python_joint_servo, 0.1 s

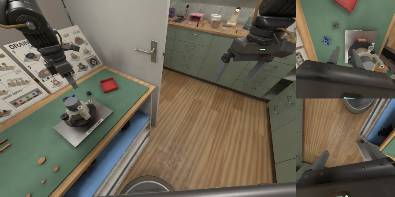R joints -29 140 53 117 -77 42 157, 425 -319 1125, 0 0 -100, 0 100 0, 110. L joints 131 32 -132 97 -69 31 -80, 544 318 1026, 0 0 -100, -74 -68 -1, 36. Torso joints 667. Camera 129 -5 1361, 67 -4 -74, -6 -100 0
right.servo_j([-0.507, 2.447, 0.920, 2.047, -1.336, 0.730, 2.744])
right.gripper.move(0.110)
left.servo_j([2.290, 0.560, -2.303, 1.691, -1.202, 0.548, -1.389])
left.gripper.move(0.036)
torso.move(0.667)

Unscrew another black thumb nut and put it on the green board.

right.servo_j([-0.506, 2.446, 0.920, 2.048, -1.336, 0.730, 2.744])
left.servo_j([2.392, 0.617, -2.290, 1.878, -1.209, 0.559, -1.802])
